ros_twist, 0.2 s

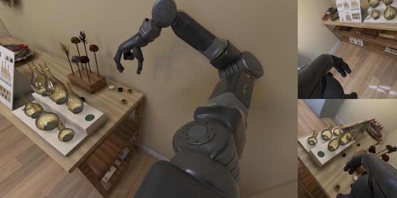R 363 -406 1093, 0 0 -100, 93 37 0, 53, tips 15 13 125, 24 80 126, 7 81 125, -10 40 66, -22 39 60. L 419 361 1079, 0 -1 -100, -92 38 -1, 44, tips 15 -17 124, 24 -77 125, 6 -76 125, -10 -40 66, -21 -39 59. Base. Head -57 40. Camera 80 -72 1336, 36 -65 -67, -84 -54 7

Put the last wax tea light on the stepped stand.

right_twist: {linear: {x: 0.162, y: -0.071, z: -0.127}, angular: {x: 0.01, y: 0.00, z: -0.68}}
right_gripper: {position: 0.054}
right_thumb: {thumb_x: 0.000, thumb_y: 0.000, thumb_z: 0.000}
right_index: {index_x: 0.000, index_y: 0.000, index_z: 0.000}
right_middle: {middle_x: 0.000, middle_y: 0.000, middle_z: 0.000}
right_ring: {ring_x: 0.000, ring_y: 0.000, ring_z: 0.000}
right_little: {little_x: 0.000, little_y: 0.000, little_z: 0.000}
left_twist: {linear: {x: 0.000, y: 0.000, z: 0.000}, angular: {x: 0.00, y: 0.00, z: 0.00}}
left_gripper: {position: 0.044}
left_thumb: {thumb_x: 0.000, thumb_y: 0.000, thumb_z: 0.000}
left_index: {index_x: 0.000, index_y: 0.000, index_z: 0.000}
left_middle: {middle_x: 0.000, middle_y: 0.000, middle_z: 0.000}
left_ring: {ring_x: 0.000, ring_y: 0.000, ring_z: 0.000}
left_little: {little_x: 0.000, little_y: 0.000, little_z: 0.000}
cmd_vel: {linear: {x: 0.000, y: 0.000}, angular: {z: 0.00}}
head: {pan: 0.00, tilt: 0.00}
